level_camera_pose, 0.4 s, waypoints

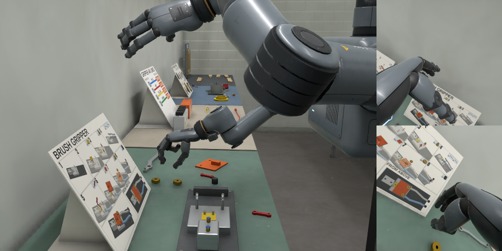R -60 398 1148, -34 94 5, -93 -34 15, 27, tips 17 25 123, 25 68 124, 6 69 124, -13 40 67. L -90 5 853, -48 55 68, 80 -4 60, 96, tips 17 13 122, 29 -106 123, 6 -107 125, -18 -107 121. Base. Camera 505, 0 23 97, 100 0 0
R485600537466594505407466515027t500500500i500500500m500500500r500500500 L478501463452555568580496560096t500500500i500500500m500500500r500500500 B500500500

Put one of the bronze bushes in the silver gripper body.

R458600568477597509405476521027t500501500
